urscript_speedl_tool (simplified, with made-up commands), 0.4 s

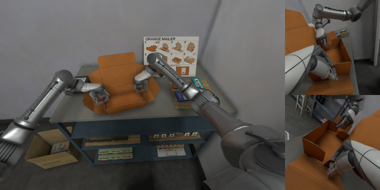R -12 532 590, 0 100 0, -97 0 -25, 0, tips 19 43 121, 20 57 123, 7 49 67, -11 47 60. L -221 509 472, 29 95 -15, -85 18 -50, 0, tips 18 -43 122, 19 -57 124, 7 -47 73, -11 -44 65. Base. Head -19 44. Camera 1409, 0 69 72, 100 0 0

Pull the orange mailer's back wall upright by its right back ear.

right: speedl(in_tool([0.000, 0.000, 0.000, 0.00, 0.00, 0.00]), a=5)
right: rq_move(255)
right: set_thumb([0.000, 0.000, 0.000])
right: set_index([0.000, 0.000, 0.000])
right: set_middle([0.000, 0.000, 0.000])
right: set_ring([0.000, 0.000, 0.000])
left: speedl(in_tool([-0.045, 0.000, 0.031, 0.00, 0.00, 0.00]), a=5)
left: rq_move(255)
left: set_thumb([0.000, 0.000, 0.000])
left: set_index([0.000, 0.000, 0.000])
left: set_middle([0.000, -0.003, -0.011])
left: set_ring([0.000, -0.002, -0.007])
set_base([0.000, 0.000, 0.000])
set_head([0.00, 0.00])
